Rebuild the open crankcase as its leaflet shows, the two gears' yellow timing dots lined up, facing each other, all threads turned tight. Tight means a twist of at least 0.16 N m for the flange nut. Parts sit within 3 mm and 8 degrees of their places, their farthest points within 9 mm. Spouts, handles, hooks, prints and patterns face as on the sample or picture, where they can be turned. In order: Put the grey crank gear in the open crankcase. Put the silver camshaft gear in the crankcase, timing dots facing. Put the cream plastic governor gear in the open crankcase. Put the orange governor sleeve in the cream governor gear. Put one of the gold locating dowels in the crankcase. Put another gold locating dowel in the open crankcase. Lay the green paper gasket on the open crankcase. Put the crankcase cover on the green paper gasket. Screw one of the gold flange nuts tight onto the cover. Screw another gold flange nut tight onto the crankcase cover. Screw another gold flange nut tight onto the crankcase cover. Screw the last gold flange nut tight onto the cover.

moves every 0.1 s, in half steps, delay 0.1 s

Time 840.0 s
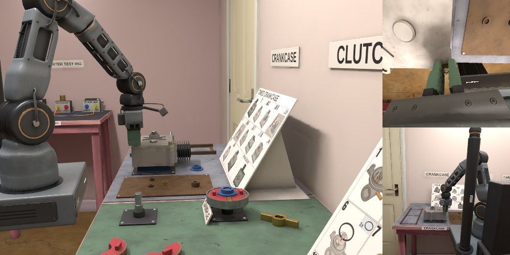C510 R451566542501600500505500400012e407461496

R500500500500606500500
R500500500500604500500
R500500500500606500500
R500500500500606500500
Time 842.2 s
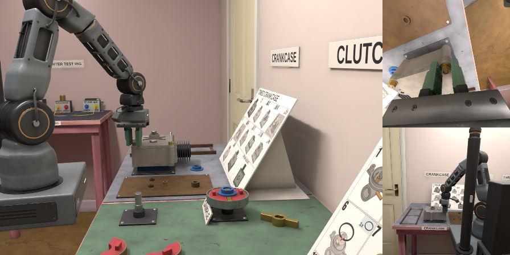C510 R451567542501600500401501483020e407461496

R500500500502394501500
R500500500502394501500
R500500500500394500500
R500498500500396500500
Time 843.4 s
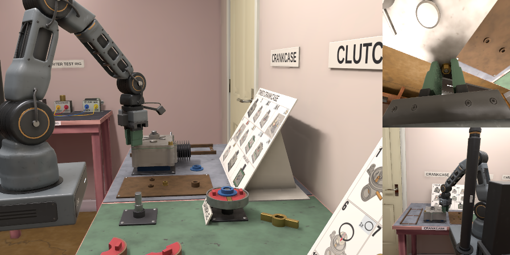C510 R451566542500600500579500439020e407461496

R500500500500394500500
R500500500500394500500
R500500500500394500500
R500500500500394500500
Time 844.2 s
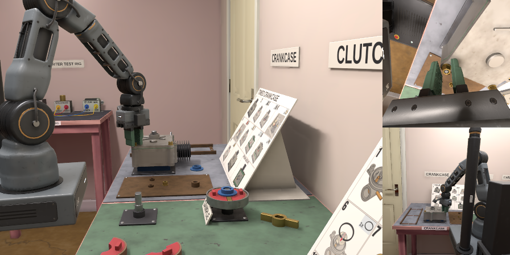C510 R451566542500600500558500581020e407461496

R500500500500394500500
R500500500500418500500
R500500500500462500500
R500500500500490500500
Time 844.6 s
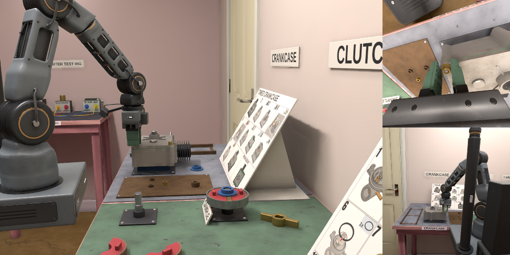C510 R451567542500600500495500600020e407461496

hold
R500500500500500500487
hold
hold
hold
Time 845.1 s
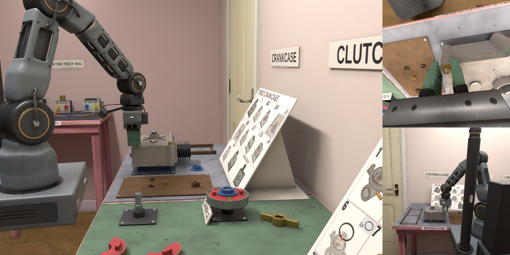C510 R451567542500600500494500600013e407461496

hold
hold
R500500500500524500500
R500500500500566500500
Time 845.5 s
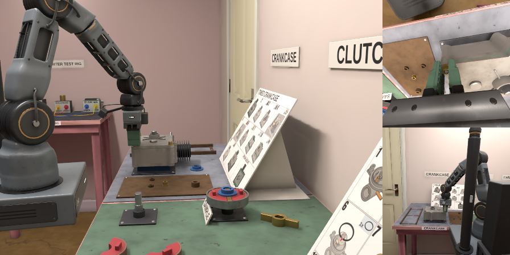C510 R451567542500600500508500600012e407461496

R500500500500594500500
R500500500500602500500
R500500500501602498500
R500500500501604498500
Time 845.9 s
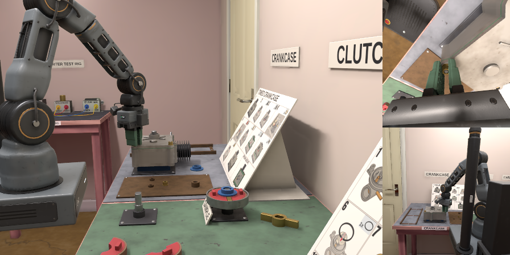C510 R451567542500600500568500573012e407461496

R500500500500604500500
R500500500500604500500
R500500500500604500500
R500500500500602500500
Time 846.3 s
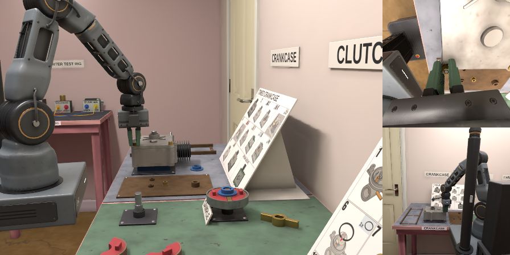C510 R451567542500600500600500503012e407461496

R500500500500602500500
R500500500500604500500
R500500500500604500500
R500500500500604500500
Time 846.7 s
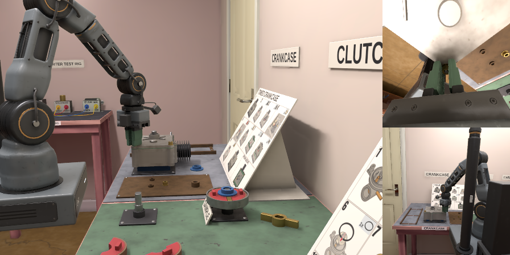C510 R451567542500600500572500431012e407461496

R500500500500602500500
R500500500500602500500
R500500500500604500500
R500500500500602500500
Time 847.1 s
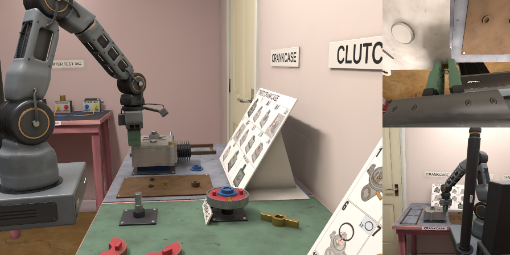C510 R451567542500600500503500400012e407461496

R500500500500604500500
R500500500500604500500
R500500500500580500500
R500500500500538500500
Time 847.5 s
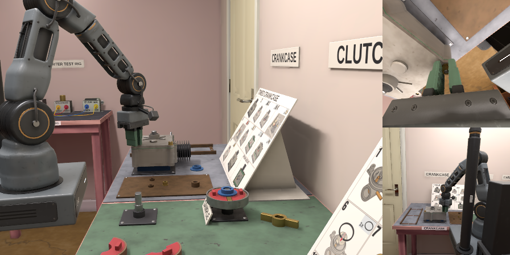C510 R451567542500600500437501422012e407461496

R500500500500512500500
hold
hold
R500500500500502500510
R500500500500502500508
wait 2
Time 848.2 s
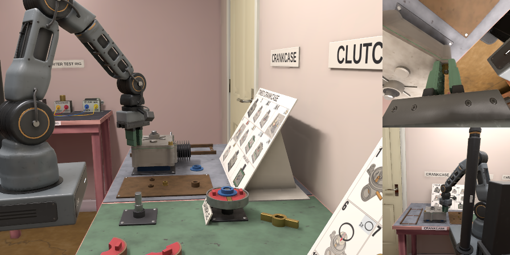C510 R451567542500600500434501425012e407461496

hold
hold
hold
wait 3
R500492500
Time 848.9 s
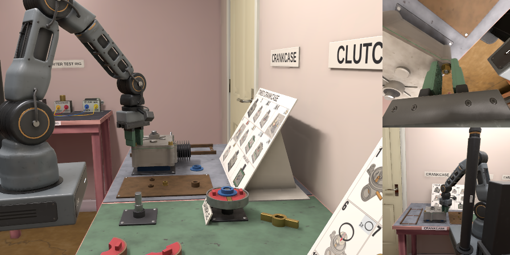C510 R451567542500600500434501425020e407461496

R501480498
R504466495500492500500
R507458490500484500505
R516464482500470500500
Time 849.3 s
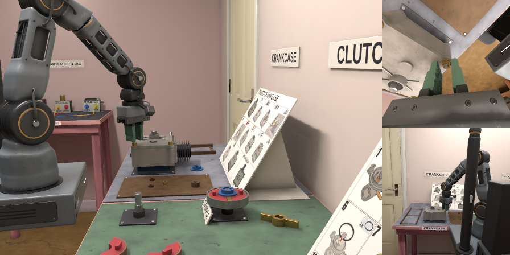C510 R452559541500600501440501420020e404460492

R522474474500456500500
R529486464500442500500
R534496458500430500500
R541502451500418500500
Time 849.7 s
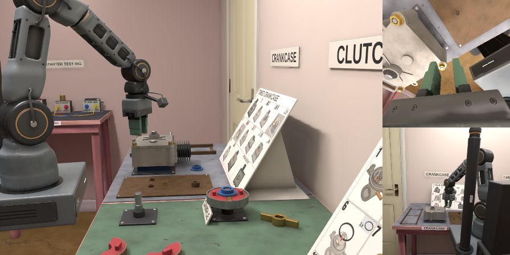C510 R457556534500600501476501403025e403459489

R544502448498410499500
R545500446498408499500
R545500446498408499500
R544506448500410500500
